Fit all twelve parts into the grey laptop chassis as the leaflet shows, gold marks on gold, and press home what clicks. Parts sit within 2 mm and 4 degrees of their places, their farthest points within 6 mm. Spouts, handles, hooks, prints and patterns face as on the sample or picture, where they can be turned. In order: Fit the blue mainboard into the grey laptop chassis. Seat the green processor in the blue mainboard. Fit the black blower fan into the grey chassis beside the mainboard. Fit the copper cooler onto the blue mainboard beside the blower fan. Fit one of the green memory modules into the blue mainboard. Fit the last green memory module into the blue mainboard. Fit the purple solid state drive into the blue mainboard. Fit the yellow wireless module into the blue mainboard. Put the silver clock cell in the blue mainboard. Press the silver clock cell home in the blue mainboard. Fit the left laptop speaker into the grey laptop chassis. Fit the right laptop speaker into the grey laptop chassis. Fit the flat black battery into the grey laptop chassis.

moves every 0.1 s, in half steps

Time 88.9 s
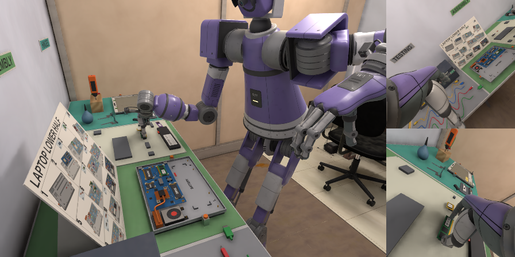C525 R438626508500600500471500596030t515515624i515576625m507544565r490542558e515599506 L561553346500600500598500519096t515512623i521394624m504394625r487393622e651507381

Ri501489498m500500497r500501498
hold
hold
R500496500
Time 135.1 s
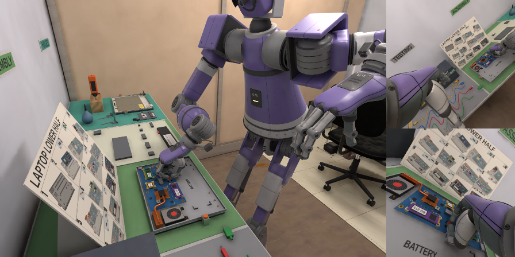C525 R478628418487599495404486474000t518536606i519556608m506543574r490540566e489589500 L561553346500600500598500519096t515512623i521394624m504394625r487393622e651507381

R504518501t500502500i501495499
R505524504t500503501i500496500
R507528505
R507532505
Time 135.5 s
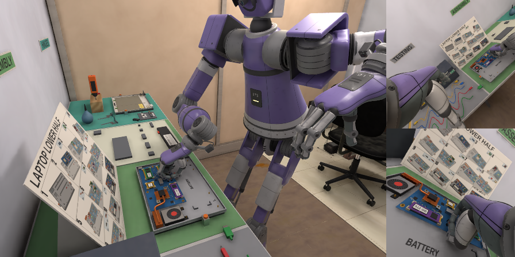C525 R479629418486599494404485475000t516538605i519553607m506543574r490540566e490590500 L561553346500600500598500519096t515512623i521394624m504394625r487393622e651507381

R505534504t501502502
R505534504
hold
Rt502498502i500499501
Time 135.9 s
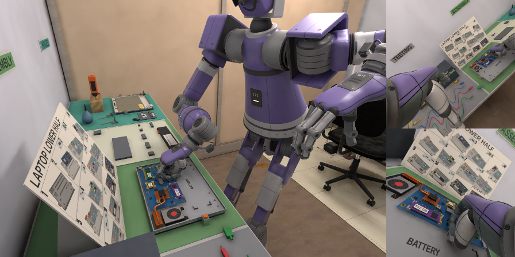C525 R479629418486599493404485475000t516539604i519554606m506543574r490540566e490590501 L561553346500600500598500519096t515512623i521394624m504394625r487393622e651507381

Rt502498501
R502528505i500499501m500500499
R502514505t502496503i499503502
R505502504t502493505i499508503m500501500e494496498
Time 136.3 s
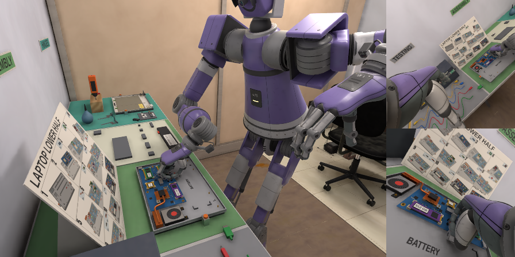C525 R479629418487599494404486474000t517539603i519555605m506543573r490540566e490590501 L561553346500600500598500519096t515512623i521394624m504394625r487393622e651507381

R503492503t501491504i498511503m500500501
R501484503t501491504i498511503
R499478502t500495501i499506501
R500474500t500498500i500501500
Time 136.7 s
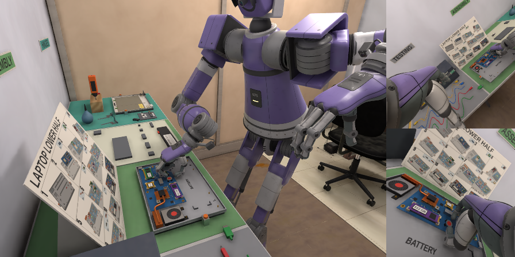C525 R479626418487599495404486474011t518529607i517566608m506544575r490540566e489589500 L561553346500600500598500519096t515512623i521394624m504394625r487393622e651507381

R500468500
R500462500
R500460500
R500466500
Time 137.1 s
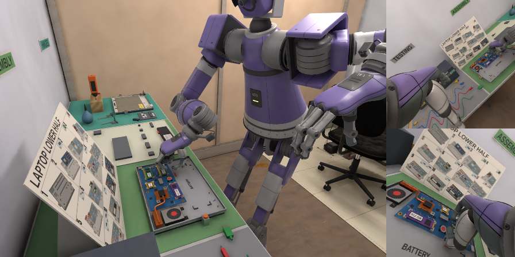C525 R479619418487599495404486474010t518529607i518565608m506543574r490540566e488588499 L561553346500600500598500519096t515512623i521394624m504394625r487393622e651507381

hold
R500496500
hold
hold
Re486490497
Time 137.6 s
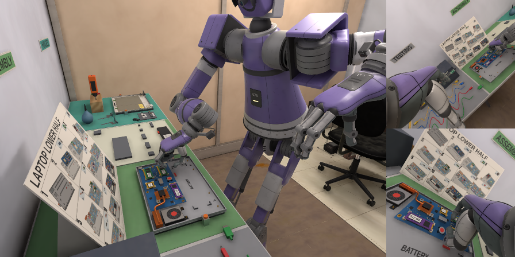C525 R479617418487599495404486474010t518529607i518565608m506543574r490540566e487588498 L561553346500600500598500519096t515512623i521394624m504394625r487393622e651507381

Re465474492
Re450462486
Re447456483
R500500500e449452482
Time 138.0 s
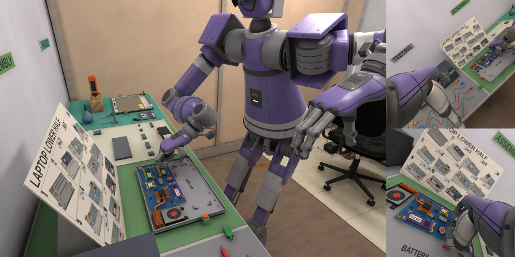C525 R479617418487599495404486474010t518529607i518565608m506543574r490540566e479582496 L561553346500600500598500519096t515512623i521394624m504394625r487393622e651507381

Re452450479
Re462458480
hold
hold
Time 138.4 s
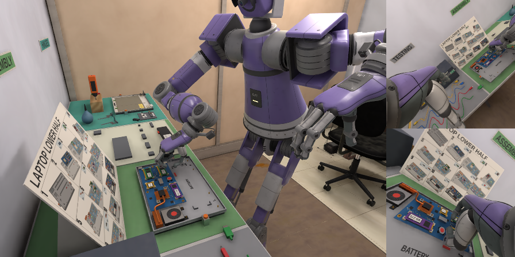C525 R479617418487599495404486474010t518529607i518565608m506543574r490540566e471574493 L561553346500600500598500519096t515512623i521394624m504394625r487393622e651507381

hold
R488490509t499495500i499505500
R476482519501498498500t499494500
R457480538501494498500e471468553
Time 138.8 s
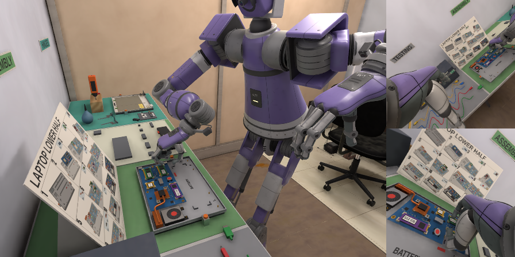C525 R476615421488599495405487473017t517524607i517570608m506543574r490540566e470572495 L561553346500600500598500519096t515512623i521394624m504394625r487393622e651507381

R441484553501492496500e466456579
R429488568502490494500e470448602
R425490575502488494500e478444611
R423496581502488494500e487440614
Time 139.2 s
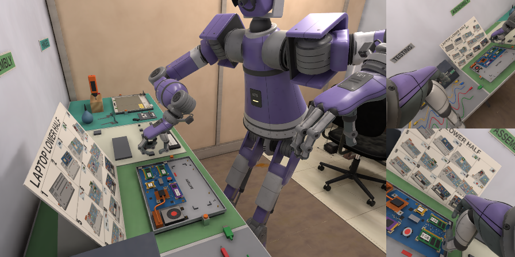C525 R462612435491600496407490466019t517523607i517570608m506543574r490540566e464562514 L561553346500600500598500519096t515512623i521394624m504394625r487393622e651507381

R424498577501490496500e497440603
R419502573503490497500e505438593
R414504569503490497500e509440582
R410508562502490494500
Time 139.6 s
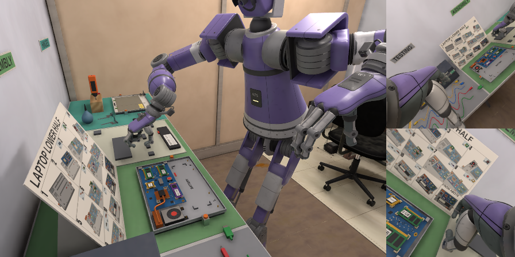C525 R445613450494600497409494459019t517523607i517570608m506543574r490540566e464550533 L561553346500600500598500519096t515512623i521394624m504394625r487393622e651507381

R405510558502490494500
R402512550501490496500
R402514544501492498500
R401516535501492498500
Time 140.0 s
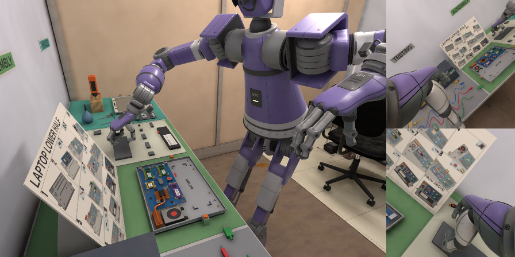C525 R425616460498600498412497453019t517523607i517570608m506543574r490540566e466543541 L561553346500600500598500519096t515512623i521394624m504394625r487393622e651507381

R398518530503494499500
R396524525503494499500
R400530520501494498500
R419532514501496498500e482508460
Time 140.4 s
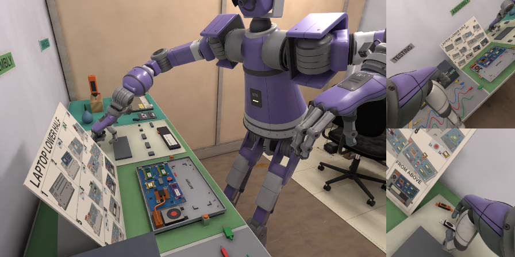C525 R404621464500600499414499449019t517523607i517570608m506543574r490540566e464544537 L561553346500600500598500519096t515512623i521394624m504394625r487393622e651507381

R437532510
R463526504502498501500
R484520503
R496510501
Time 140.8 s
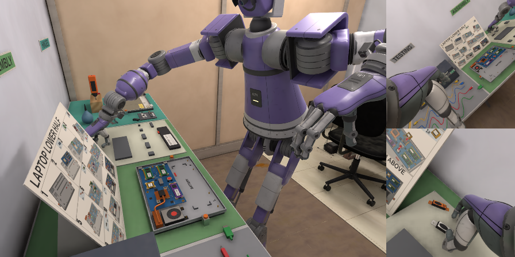C525 R397626465500600500415500448019t517523607i517570608m506543574r490540566e461546531 L561553346500600500598500519096t515512623i521394624m504394625r487393622e651507381

hold
hold
hold
hold
R502510501t501505500i501495500
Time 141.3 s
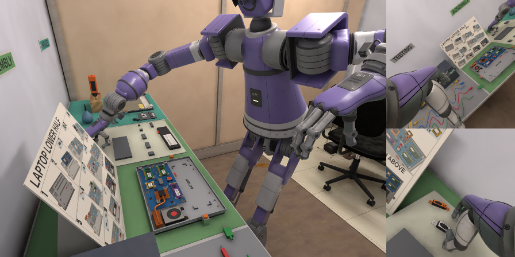C525 R398626465500600500414500448019t517523607i517570608m506543574r490540566e461546531 L561553346500600500598500519096t515512623i521394624m504394625r487393622e651507381

R502520501
R502524501i501495500
R502518501i500495500
R502514501t500501500i500495500
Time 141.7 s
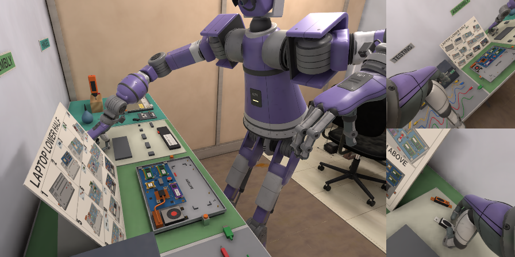C525 R398630465500600500414500448010t518528607i518564608m506543574r490540566e462548530 L561553346500600500598500519096t515512623i521394624m504394625r487393622e651507381

R500508500t500502500i501495500
Rt500503500i501494500
Rt500504500i501494500
R500500500t500504500i500494500
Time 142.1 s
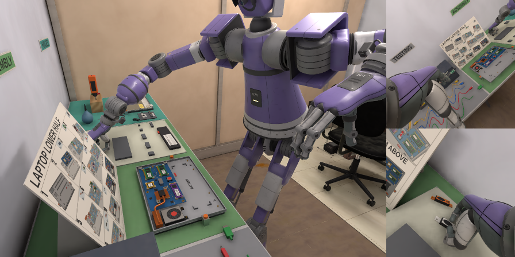C525 R398631465500600500414500448004t518531607i519557609m506543574r490540566e462549529 L561553346500600500598500519096t515512623i521394624m504394625r487393622e651507381

Ri500497499
Rt500501498i500497498m500500499
Rt501504497i501495496m500500497r500500497
hold
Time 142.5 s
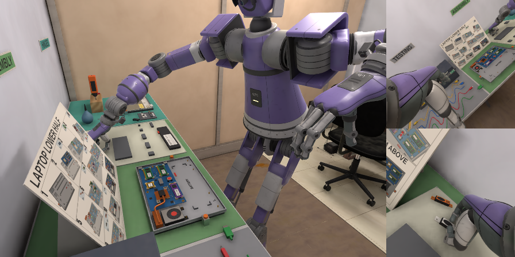C525 R398631465500600500414500448004t518532607i518557609m506543572r490540564e462549529 L561553346500600500598500519096t515512623i521394624m504394625r487393622e651507381

Rm500500497r500500497
Rm500500497r500500497
Rm500500497
Rm500500497r500500497
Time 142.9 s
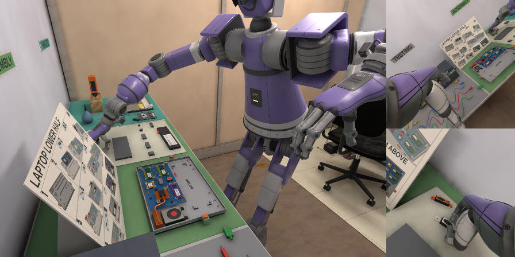C525 R398631466500600500414500448003t518532607i518558609m506544569r490540561e462548529 L561553346500600500598500519096t515512623i521394624m504394625r487393622e651507381

R500496500
R502488501m500500497r500501497
R511476500500496500500
R526468499500492500500t499503497m500500497r500501498
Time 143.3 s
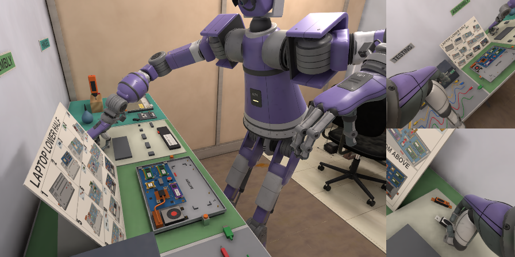C525 R399629465500600500415500447003t518532607i518558608m506544566r490541558e462547531 L561553346500600500598500519096t515512623i521394624m504394625r487393622e651507381

R553466500500486500500
R574470501500480500500m500501498r500501499
R557480501
R525492500
